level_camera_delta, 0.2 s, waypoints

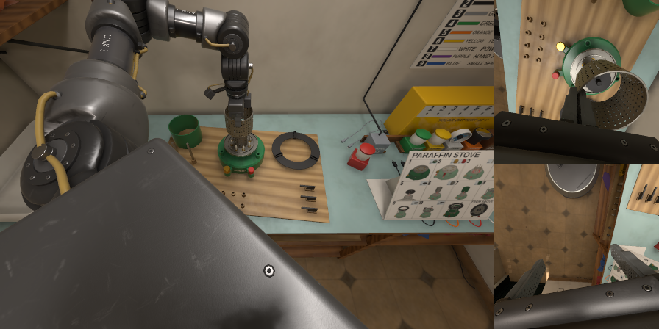R 423 335 -25, 0 100 0, -31 0 95, 110. L -33 496 524, 0 100 -1, 3 1 100, 3. Base. Head 43 56. Camera 779, 0 83 56, 100 0 0

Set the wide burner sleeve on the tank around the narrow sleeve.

R500500500501498501500 L502573505501502500497 B501500500 E499500
